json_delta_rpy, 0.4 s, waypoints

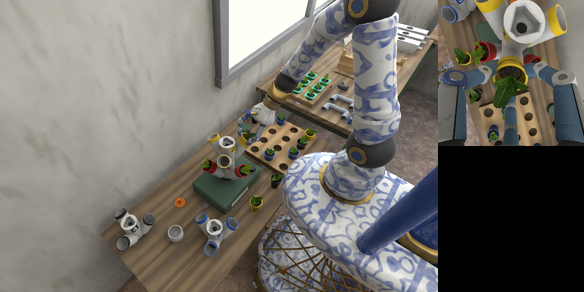R 417 30 284, 23 44 -87, 74 -66 -14, 40, tips 0 -29 147, 24 14 146, -24 13 147. Base. Camera 71 555 980, 44 -47 -77, -75 -66 -3

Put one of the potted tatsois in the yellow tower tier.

{"arm": {"position": {"x": 0.0, "y": 0.3, "z": 0.0}, "rotation": {"roll": 0.0, "pitch": 0.1, "yaw": 0.0}, "grip": 0.30, "thumb": {"thumb_x": 0.0, "thumb_y": -1.3, "thumb_z": 0.1}, "index": {"index_x": 1.3, "index_y": 0.6, "index_z": 0.2}, "middle": {"middle_x": -1.1, "middle_y": 0.5, "middle_z": 0.0}}, "base": {"forward": -0.1, "left": 0.0, "turn_left": 0.0}}
